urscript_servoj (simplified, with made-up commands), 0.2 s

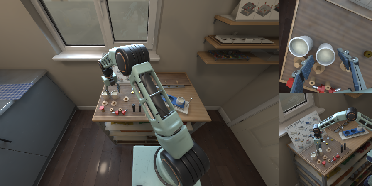R joints -31 52 8 71 -8 57 4, 529 360 953, 0 0 -100, 59 -81 0, 78. Torso joints 428. Base. Camera -2 135 1561, 65 0 -76, 1 -100 0
servoj([-0.5430, 0.9138, 0.1428, 1.2466, -0.1371, 0.9920, 0.0774])
rq_move(111)
set_torso([0.428])
set_base([0.000, 0.000, 0.0000])

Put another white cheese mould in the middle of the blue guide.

servoj([-0.5437, 0.9224, 0.1412, 1.2548, -0.1388, 0.9718, 0.0789])
set_base([0.000, 0.000, -0.0001])
